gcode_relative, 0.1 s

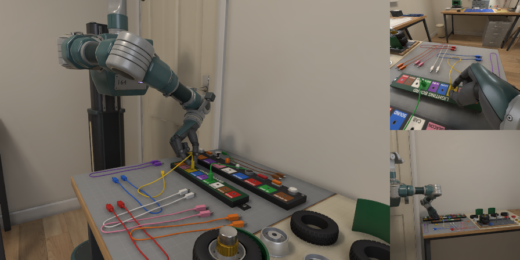R 460 22 44, 59 -10 -80, -18 -98 -1, 0, tips 16 38 124, 16 57 125, 7 45 63, -10 43 56, -22 42 51. Base. Camera 980 -445 293, -72 66 -21, 67 74 3

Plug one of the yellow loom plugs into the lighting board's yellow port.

G91 G1 X-0.3 Y0.1 Z-1.4 A0.0 B0.0 C0.0 S0.5
